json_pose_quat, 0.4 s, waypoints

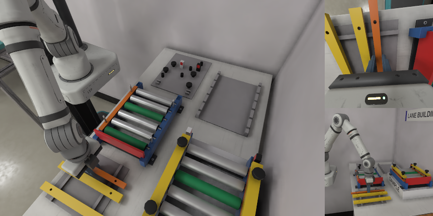R 459 -313 891, 0 0 -100, -6 100 1, 17. Base. Camera 797 -386 1501, -34 53 -78, 86 51 -3
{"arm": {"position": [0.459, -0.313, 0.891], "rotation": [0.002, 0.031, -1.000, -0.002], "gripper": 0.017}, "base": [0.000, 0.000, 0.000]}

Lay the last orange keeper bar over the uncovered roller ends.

{"arm": {"position": [0.468, -0.294, 0.969], "rotation": [0.001, -0.102, -0.995, -0.002], "gripper": 0.000}}
